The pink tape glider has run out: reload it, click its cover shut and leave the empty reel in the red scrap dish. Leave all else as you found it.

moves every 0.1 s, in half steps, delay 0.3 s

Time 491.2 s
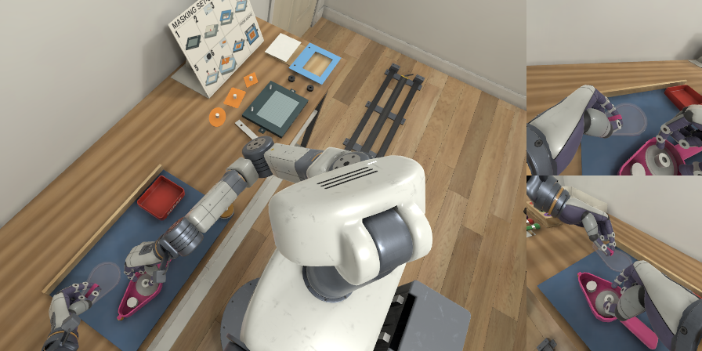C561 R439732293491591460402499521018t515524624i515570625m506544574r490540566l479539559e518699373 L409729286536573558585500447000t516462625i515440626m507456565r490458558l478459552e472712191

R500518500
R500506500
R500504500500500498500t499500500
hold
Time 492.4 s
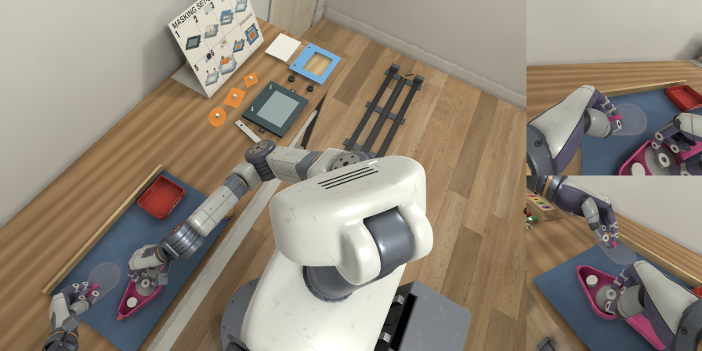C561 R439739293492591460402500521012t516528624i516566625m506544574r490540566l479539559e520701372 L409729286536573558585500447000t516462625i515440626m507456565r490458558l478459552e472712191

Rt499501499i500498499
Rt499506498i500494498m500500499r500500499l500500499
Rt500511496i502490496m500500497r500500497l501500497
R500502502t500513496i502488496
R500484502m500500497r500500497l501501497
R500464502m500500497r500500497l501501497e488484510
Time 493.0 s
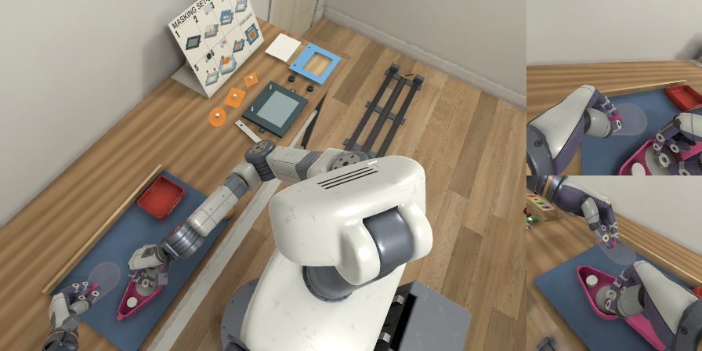C561 R439739293492591460402500521007t516531624i515562625m506544573r490540565l479539558e520701372 L409729286536573558585500447000t516462625i515440626m507456565r490458558l478459552e472712191

R500450502t500508498i501492498m500500497e485478513 Lt499493498i501508498m500500501r500500501l500500501
R500450510t500504499i500495499m500500497r500500497l500500498e489478516
R499458535m500500497r500501498l500501498e504476529
R502476562m500500497e521474545
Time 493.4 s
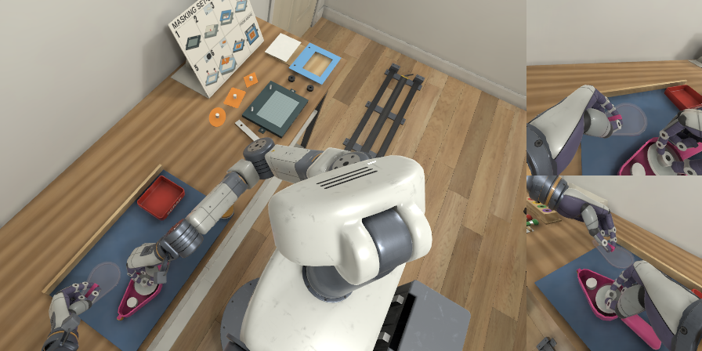C561 R439733293492591460402500521007t516531624i516562625m506544569r490540561l479540555e518699374 L409729286536573558585500447000t516462625i515440626m507456565r490458558l478459553e472712191

R503488586r500502499e539472557
R504498599e551470561
R503500607e555466560
R502502609e556464554
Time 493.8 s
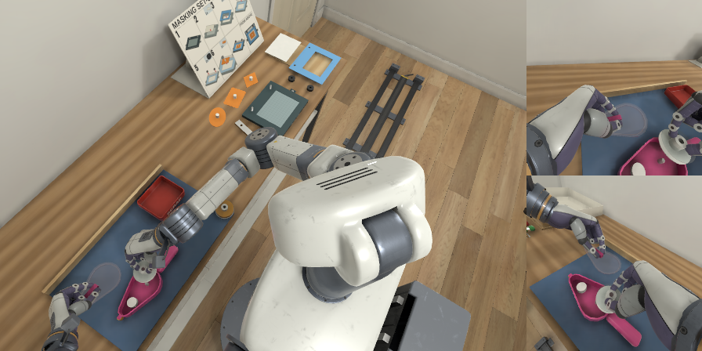C561 R439727305492592461402500521008t516531624i515562625m507544566r490541559l479541553e522693382 L409729286536573558585500447000t515463625i515440626m507456566r490458559l478459553e472712191

R503502607e553462550
R501502604
R501502606
R502502609
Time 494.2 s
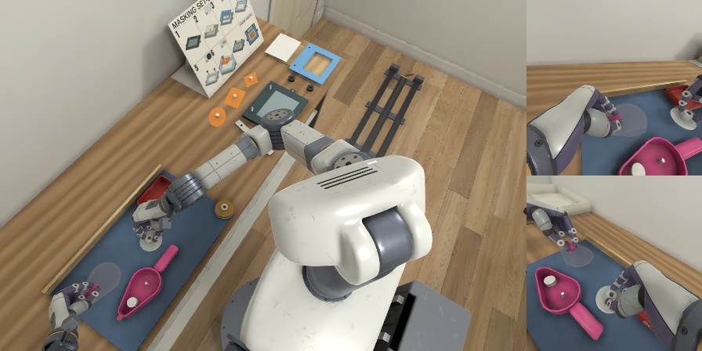C561 R440727327492591460402500521008t516531624i515562625m507544565r490542558l479541553e533686394 L409729286536573558585500447000t515463625i515440626m507456566r490458559l478459553e472712191

R503502603
R504504593 Lt502493498
R500510567
R500518541
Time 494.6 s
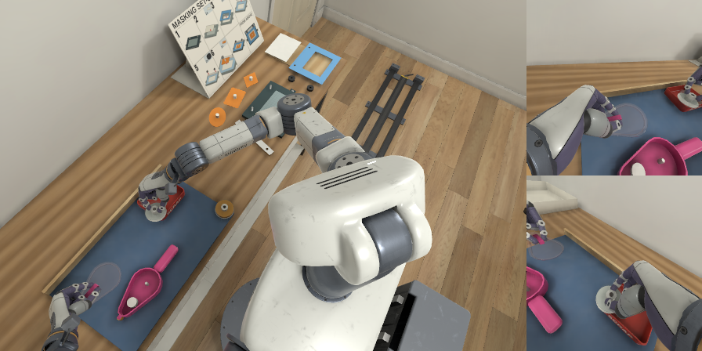C561 R440728349492591460402500521008t516531624i515562625m507544565r490542558l479541553e543679401 L409729286536573558585500447000t515463625i515440626m507456566r490458559l478459553e472712191

R500516518
hold
hold
hold
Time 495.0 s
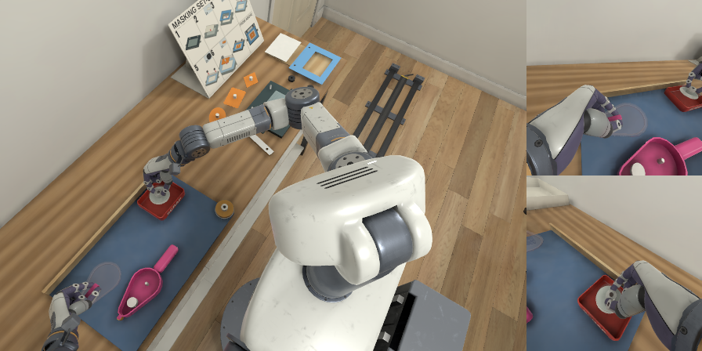C561 R440730359492591460402500521008t516531624i515562625m507544565r490542558l479541553e546677402 L409729286536573558585500447000t516463625i515440626m507456566r490458559l478459553e472712191

hold
hold
R500498498
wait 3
R498514500
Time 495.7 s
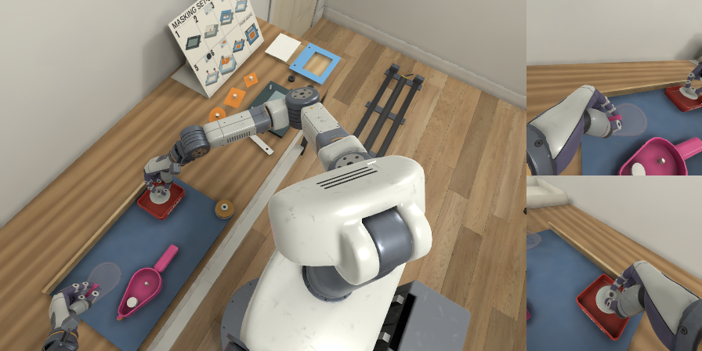C561 R440730359492591460402500521008t516531624i515562625m507544565r490542558l479541553e546677402 L409729286536573558585500447000t516463625i515440626m507456566r490458559l478459553e472712191

R500528500
R500532498e497508495
R500528500e498504498
R500524500
R502522500
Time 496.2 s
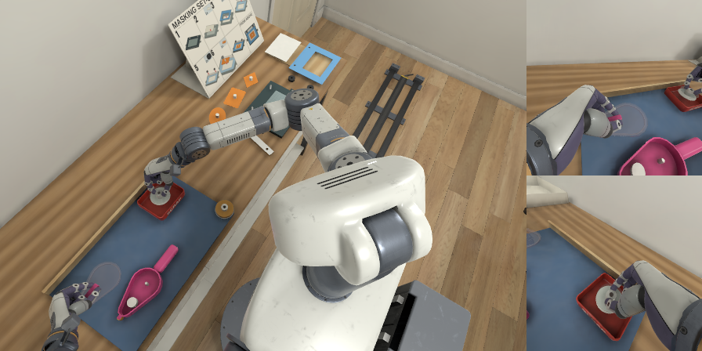C561 R440734359492591460402500521008t516531624i515562625m507544565r490542558l479541553e546678401 L409729286536573558585500447000t516463625i515440626m507456566r490458559l478459553e472712191

R500512500t502505499m500500501l500500501
R500504500
hold
hold
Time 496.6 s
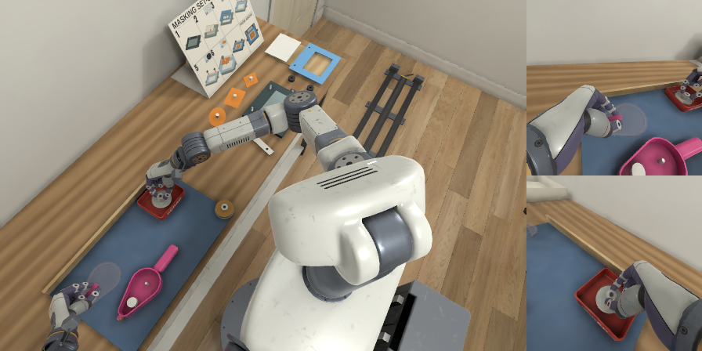C561 R440739359492591460402500521008t516531624i515562625m507544565r490542558l479541553e545680401 L409729286536573558585500447000t516463625i515440626m507456566r490458559l478459553e472712191

Rt500503499i500498499
Rt499500500i500499500
Rt500498500i500502500
Rt500496500i500504500
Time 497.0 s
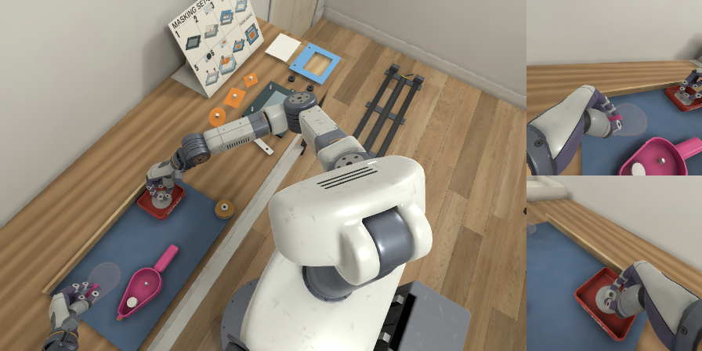C561 R440739359492591460402500521008t517530624i515562625m507544566r490542559l479541553e545680401 L409729286536573558585500447000t516463625i515440626m507456566r490458559l478459553e472712191

Rt500494500i500507500m500500502r500500502l500499501
Rt499496500m500501503r500500503
Rm500501504r499500504l500499502
Ri499502500
